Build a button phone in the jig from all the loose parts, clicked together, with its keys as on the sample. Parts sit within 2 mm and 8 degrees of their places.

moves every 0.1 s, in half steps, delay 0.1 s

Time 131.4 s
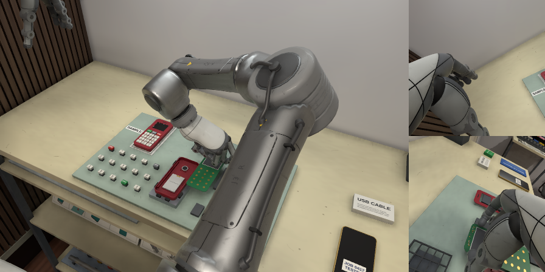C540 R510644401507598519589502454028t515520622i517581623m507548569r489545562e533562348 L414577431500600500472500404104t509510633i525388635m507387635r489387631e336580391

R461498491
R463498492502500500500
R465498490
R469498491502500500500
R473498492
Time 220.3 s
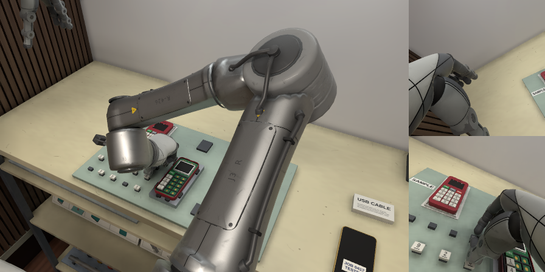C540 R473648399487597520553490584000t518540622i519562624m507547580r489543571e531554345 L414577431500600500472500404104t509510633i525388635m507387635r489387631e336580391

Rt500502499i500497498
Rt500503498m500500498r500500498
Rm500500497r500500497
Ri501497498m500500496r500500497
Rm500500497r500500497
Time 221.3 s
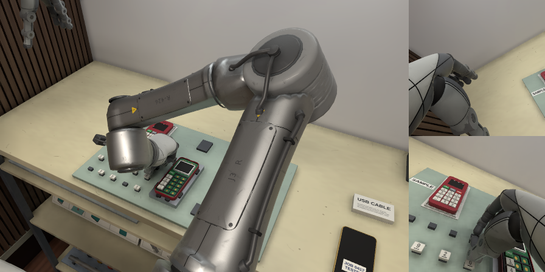C540 R473648399487597520553490584000t518541622i519561624m507547575r489544567e531554345 L414577431500600500472500404104t509510633i525388635m507387635r489387631e336580391

R515466487
R520476482500500502500
R524490477
R532498475497500503500
R538500470497500503500
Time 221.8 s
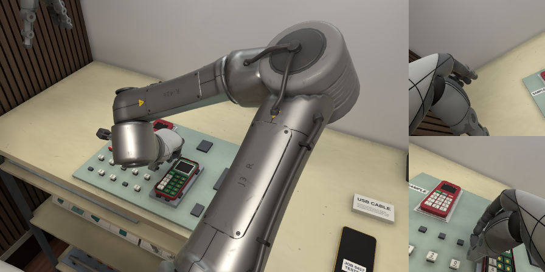C540 R477642395486597520553490584000t518541622i519561624m507547575r489544566e536550339 L414577431500600500472500404104t509510633i525388635m507387635r489387631e336580391

R538500468497500503500
R538498468497500503500
R531498472
R524500477498500502500e521498478
R513502487
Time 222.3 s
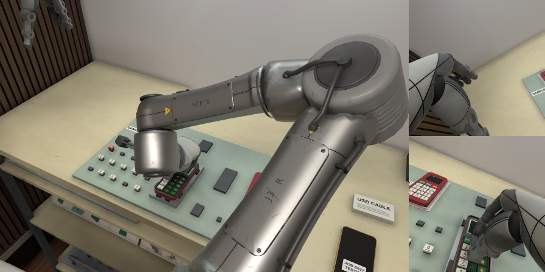C540 R487642388483597518553494584000t518541622i519561624m507547575r489544566e547550330 L414577431500600500472500404104t509510633i525388635m507387635r489387631e336580391

R505504495
hold
hold
R501498496
hold
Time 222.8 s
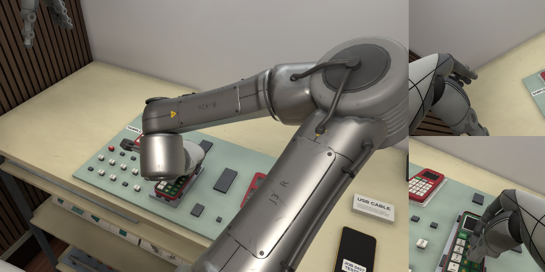C540 R489643386483597517553495584000t518541622i519561624m507547575r489544566e548550329 L414577431500600500472500404104t509510633i525388635m507387635r489387631e336580391

hold
hold
R498502498497500503500
R496504499497500505500
R498504500499500506500
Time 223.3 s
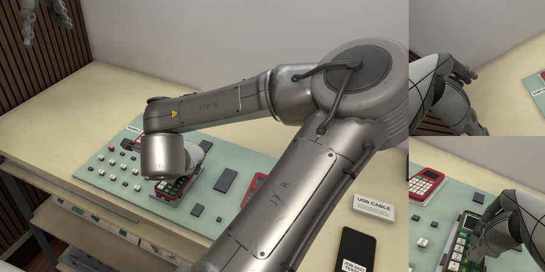C540 R488643386482597515553497584000t518541622i519561624m507547575r489544566e548550328 L414577431500600500472500404104t509510633i525388635m507387635r489387631e336580391

R500504500
R500502500
hold
hold
R500500498
hold
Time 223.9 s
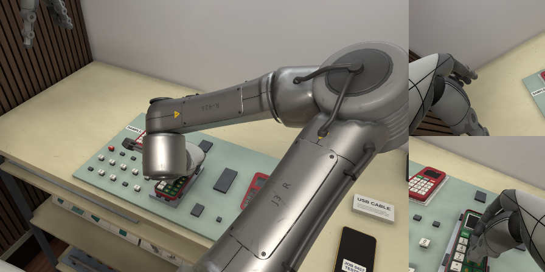C540 R488644387480597515553498584000t518541622i519561624m507547575r489544566e549551329 L414577431500600500472500404104t509510633i525388635m507387635r489387631e336580391

hold
R500498500500504500500
R500500502500506500500
R500502502
hold
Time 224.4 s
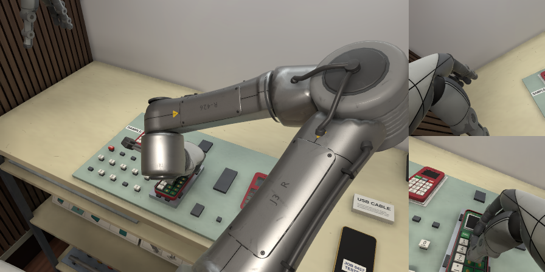C540 R488644387480597516555498583000t518541622i519561624m507547575r489544566e548551330 L414577431500600500472500404104t509510633i525388635m507387635r489387631e336580391

hold
hold
Rt501502499i500498499
R502498498t500499500i500499500
R503496497i500501500
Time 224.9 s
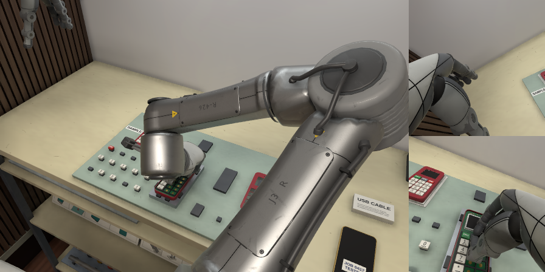C540 R488645387480597516556498583000t518541622i519561624m507547575r489544566e548552330 L414577431500600500472500404104t509510633i525388635m507387635r489387631e336580391

hold
R500496498t500499500m500500501r500500501
R500494498m500500502r500499503
R500492498r500499504
Rm500500502
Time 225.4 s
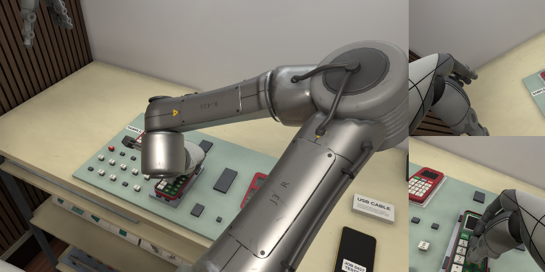C540 R488644387480597516556498583000t518540622i519562624m507547576r489544568e549551329 L414577431500600500472500404104t509510633i525388635m507387635r489387631e336580391

Rm500500502r500500502
Rm500500502
Rm500500502r500500501
R497496497m500500502
R492492498
R485492501500500498500
R475494502
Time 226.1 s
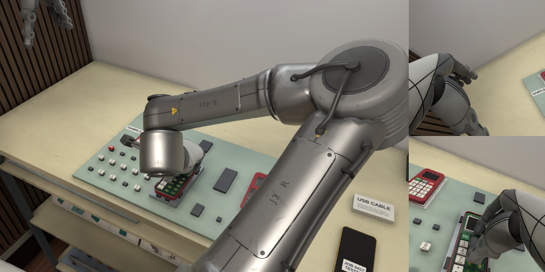C540 R487643387480597516556498583000t518540622i519562624m507547580r489543571e548550329 L414577431500600500472500404104t509510633i525388635m507387635r489387631e336580391

R462498506503498497500
R453500510
R446500510503498497500t500499500i499500500e444496540
R446498510503498495500
R446498510505498495500
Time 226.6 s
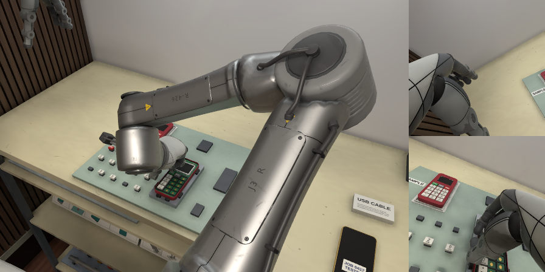C540 R476642390483597517555495584000t518539622i519562624m507547580r489543571e537549337 L414577431500600500472500404104t509510633i525388635m507387635r489387631e336580391

R450500511505500497500
R457502509503498497500i500501500
R463502508503498497500
R468510505
R477522503
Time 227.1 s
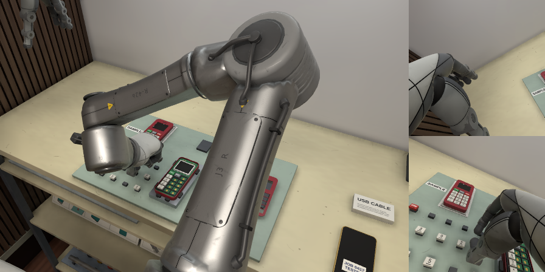C540 R463643393487597520553490584000t518539622i519563624m507547580r489543571e523549346 L414577431500600500472500404104t509510633i525388635m507387635r489387631e336580391

R487526501
R496516499
R501508496
hold
hold
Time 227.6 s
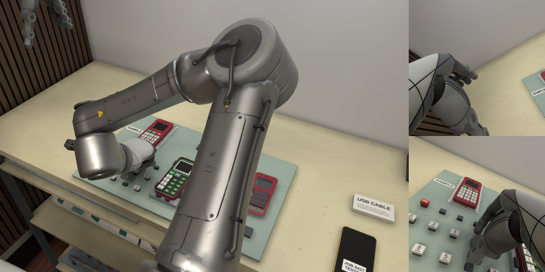C540 R460648394487597520553490584000t518539622i519563624m507547580r489543571e519553350 L414577431500600500472500404104t509510633i525388635m507387635r489387631e336580391

hold
hold
R501500496
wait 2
Rt500502500i500498500
Rt501505500i501495500
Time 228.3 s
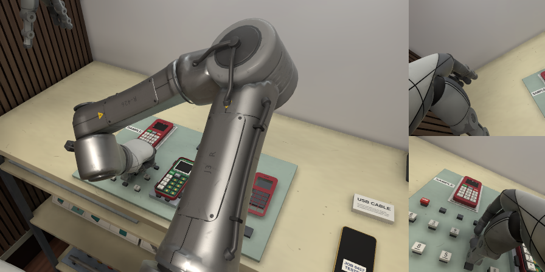C540 R460648394487597520553490584000t518539622i519563624m507547580r489543571e519553350 L414577431500600500472500404104t509510633i525388635m507387635r489387631e336580391

Rt501505500
Rt501505500i501495500
Rt500502499i500497498
Rt500503498i500496497m500500498r500500498
Rm500500497r500500497
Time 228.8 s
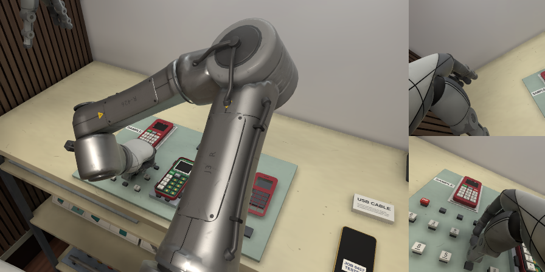C540 R460648394487597520553490584000t518541623i519561625m507547580r489543571e519553350 L414577431500600500472500404104t509510633i525388635m507387635r489387631e336580391

Rm500500497r500500497
Rm500500497r500500497
hold
hold
R503490497
R505482497
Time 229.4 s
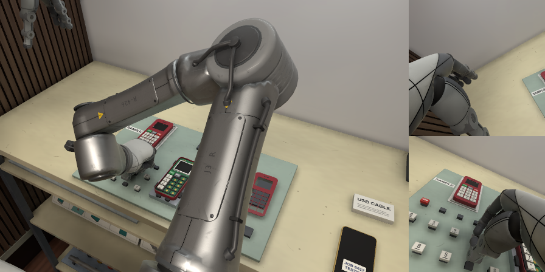C540 R460648394487597520553490584000t518541623i519561624m507547575r489544567e519553350 L414577431500600500472500404104t509510633i525388635m507387635r489387631e336580391

R510472494
R517468489
R525478487e526482477
R534492487500500502500
R540496485498500502500
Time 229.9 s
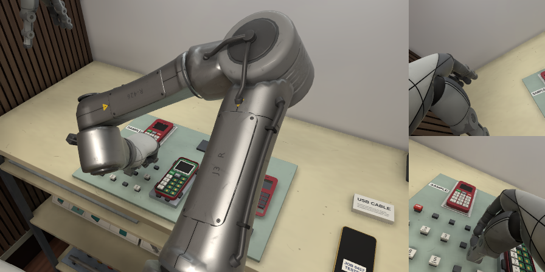C540 R463642392487597520553490584000t518541623i519561624m507547575r489544567e523549345 L414577431500600500472500404104t509510633i525388635m507387635r489387631e336580391

R548496480498500502500
R554498478497500503500
R556500478
R554500479498500502500
R547498482498500502500e545500465
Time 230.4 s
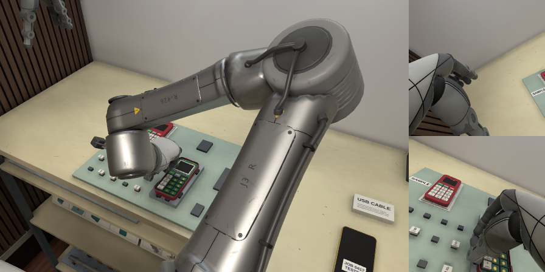C540 R477642388484597518553493584000t518541623i519561624m507547575r489544567e537549337 L414577431500600500472500404104t509510633i525388635m507387635r489387631e336580391

R542498485498500502500
R536498486498500502500
R521502488
R508504494
hold
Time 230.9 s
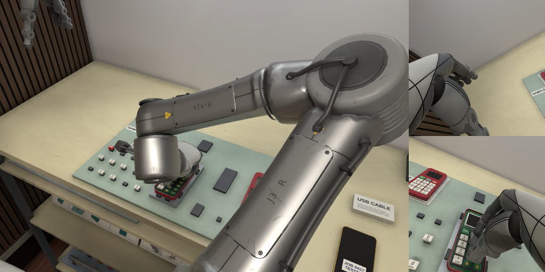C540 R487642384483597516553495585000t518541623i519561624m507547575r489544567e547549329 L414577431500600500472500404104t509510633i525388635m507387635r489387631e336580391

hold
hold
hold
R500500498500498502500
R500502498500494502500
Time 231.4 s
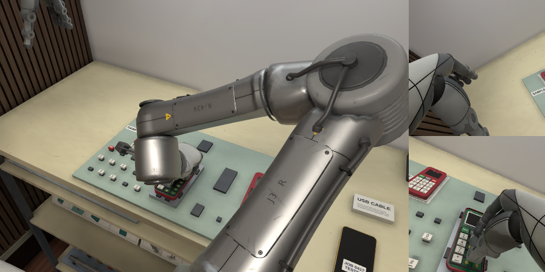C540 R487643384483597516553495585000t518541623i519561624m507547575r489544567e547549329 L414577431500600500472500404104t509510633i525388635m507387635r489387631e336580391

R500504498500496502500
R500506500
R498504502
R498502500
R500500498
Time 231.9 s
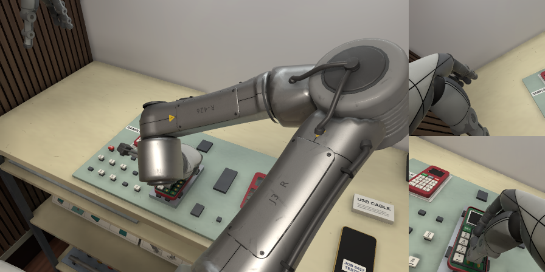C540 R486644384481597515551496586000t518541623i519561624m507547575r489544567e548551329 L414577431500600500472500404104t509510633i525388635m507387635r489387631e336580391

hold
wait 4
R502500498500502500500
R502502498
hold
Rt500504498i500498499m500501499r500501499
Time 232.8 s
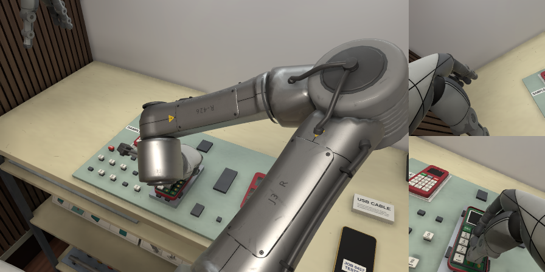C540 R487645385481597515552496585000t518540623i519561624m507547575r489544567e548551330 L414577431500600500472500404104t509510633i525388635m507387635r489387631e336580391

hold
hold
hold
hold
hold
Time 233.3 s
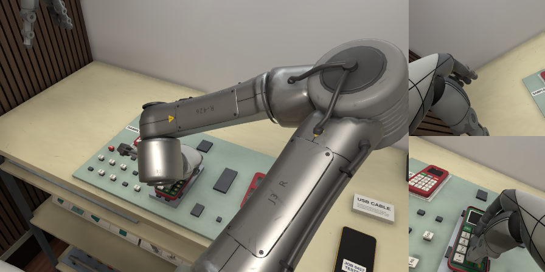C540 R487645385482597515552496585000t518541622i519561624m507548574r489545566e548551330 L414577431500600500472500404104t509510633i525388635m507387635r489387631e336580391

hold
hold
hold
hold
hold
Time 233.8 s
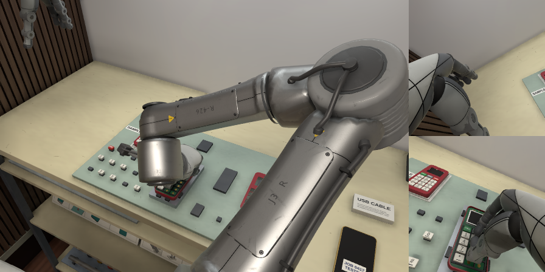C540 R487645385482597515552496585000t518541622i519561624m507548574r489545566e548551330 L414577431500600500472500404104t509510633i525388635m507387635r489387631e336580391

hold
hold
hold
hold
hold
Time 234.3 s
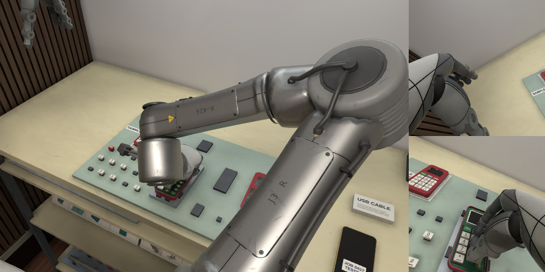C540 R487645385482597515552496585000t518541622i519561624m507548574r489545566e548551330 L414577431500600500472500404104t509510633i525388635m507387635r489387631e336580391

hold
hold
Rt500503499
Rt500501500i500499500
R501498496t500499500i500501500
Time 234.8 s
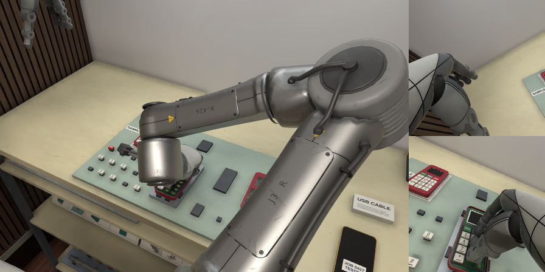C540 R487645385482597515552496585000t518541622i519561624m507548574r489545566e548551330 L414577431500600500472500404104t509510633i525388635m507387635r489387631e336580391

hold
R502496498
R502492498m500500502r500499502
R500492498r500499504
R500494498m500500502r500499504
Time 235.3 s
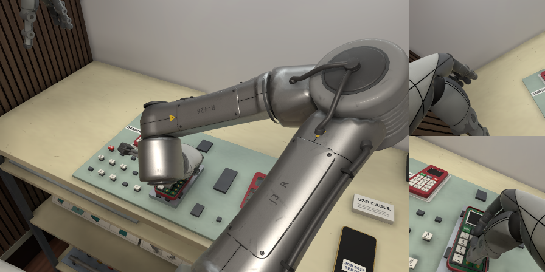C540 R487644384482597515552496585000t518540622i519562624m507548575r489544566e548551329 L414577431500600500472500404104t509510633i525388635m507387635r489387631e336580391

Rm499500502r500500503
Rm499500502r500500502
Rm500500502
R498498498m500500502
R493492496m500500502
R484490496m500500502
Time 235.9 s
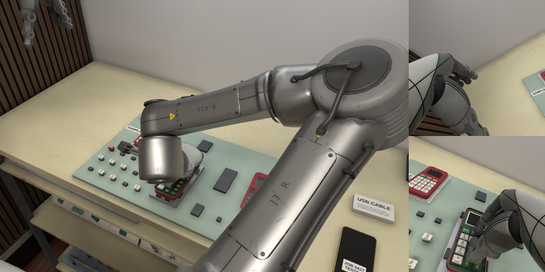C540 R487643385482597515552496585000t518540622i519562624m507547578r490543571e548550329 L414577431500600500472500404104t509510633i525388635m507387635r489387631e336580391

R472494498e473492519
R461498499502500498500
R451500501
R442500503502500498500t500499500
R438502504503502497500
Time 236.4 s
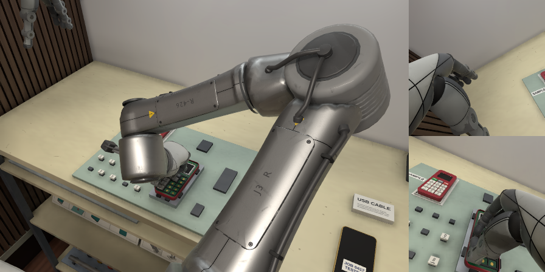C540 R478642385482597516552495585000t518540622i519562624m507547580r490543571e540548334 L414577431500600500472500404104t509510633i525388635m507387635r489387631e336580391

R436500504503502497500
R434500503e430498539
R436500502502500498500i500501500
R440500503505500497500
R445500506t500499500
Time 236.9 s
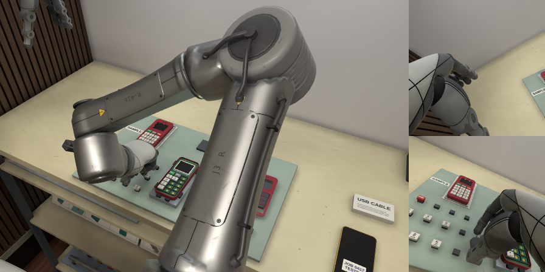C540 R460643386485597518553492585000t518539622i519562624m507547580r490543571e521548346 L414577431500600500472500404104t509510633i525388635m507387635r489387631e336579391

R452500505502502498500
R462504504
R475516502
R485526501
R494522499
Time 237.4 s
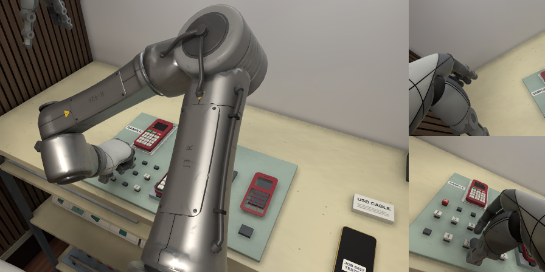C540 R448645388487597520553490584001t518538622i519563624m507547580r490543571e507550351 L414577431500600500472500404104t509510633i525388635m507387635r489387631e336579391

R499512496
hold
hold
hold
hold
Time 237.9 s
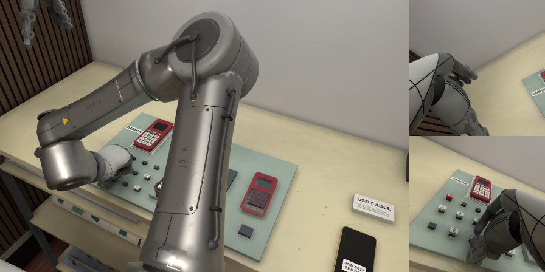C540 R447648388487597520553490584001t518538622i519563624m507547580r490543571e506552353 L414577431500600500472500404104t509510633i525388635m507387635r489387631e336579391

hold
R500498500
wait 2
Rt500502500i500498500
Rt501505500i500495500
hold
Rt501505500i501495500
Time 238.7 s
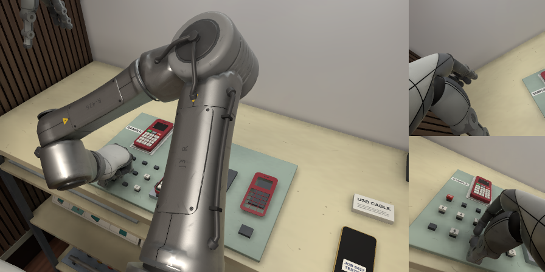C540 R447648388487597520553490584000t518541622i519561624m507547580r490543571e506552353 L414577431500600500472500404104t509510633i525388635m507387635r489387631e336579391

Rt500502499i500497498
Rt500503498i500496497m500500497r500500498
Ri500496497r500500497
Rm500500496r500500497
Rm500500497r500501497
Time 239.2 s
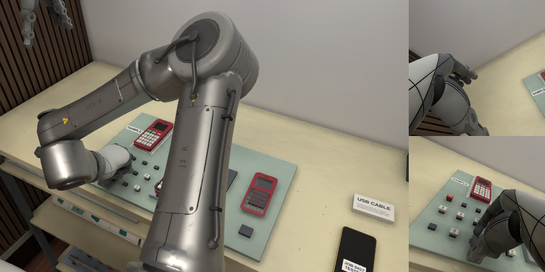C540 R447648388487597520553490584000t518540622i519560624m507547577r490543569e506552353 L414577431500600500472500404104t509510633i525388635m507387635r489387631e336579391

hold
hold
R502490498
R502482498
R511474496
R520470492
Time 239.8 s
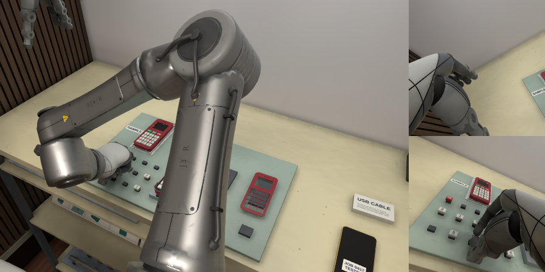C540 R447646389487597520553490584000t518540622i519560624m507547575r489544566e506551352 L414577431500600500472500404104t509510633i525388635m507387635r489387631e336579391

R529478488
R538492486
R548498486498500502500
R558498487e559494474
R565496486498500502500
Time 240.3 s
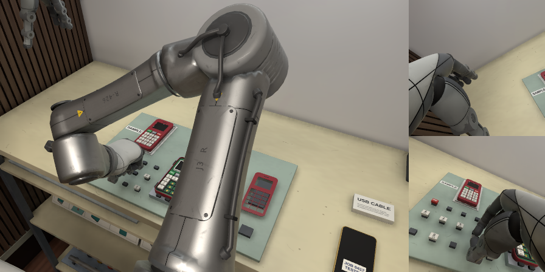C540 R456642386486597520553491584000t518540622i519560624m507547575r489544566e516548348 L414577431500600500472500404104t509510633i525388635m507387635r489387631e336580391

R565496484
R567498485498500502500
R567500486497500503500
R564500488e565502459
R561502485
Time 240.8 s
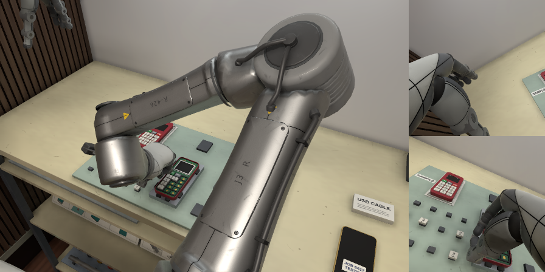C540 R474642383484597518553493584000t518540622i519560624m507547575r489544566e535548338 L414577431500600500472500404104t509510633i525388635m507387635r489387631e336580391

R550500487498500500500
R541500491498500502500
R524500493
R507502495
hold
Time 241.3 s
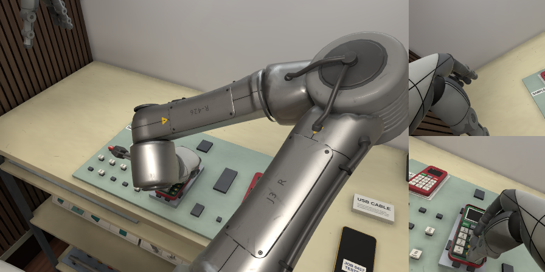C540 R486643381483597516553495585000t518540622i519560624m507547575r489544566e547549329 L414577431500600500472500404104t509510633i525388635m507387635r489387631e336580391

hold
hold
hold
R500500500498500500500
R498502502496502499500
R498504502
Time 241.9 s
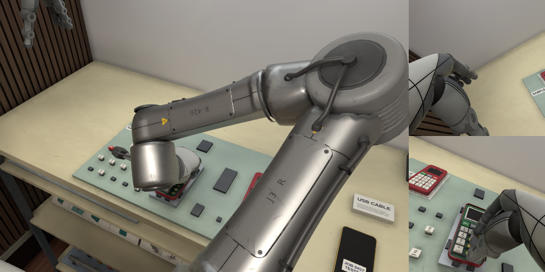C540 R486643381483597516553496585000t518540622i519560624m507547575r489544566e546549329 L414577431500600500472500404104t509510633i525388635m507387635r489387631e336580391

R500504502
R502504502
hold
R500500498
R500500498
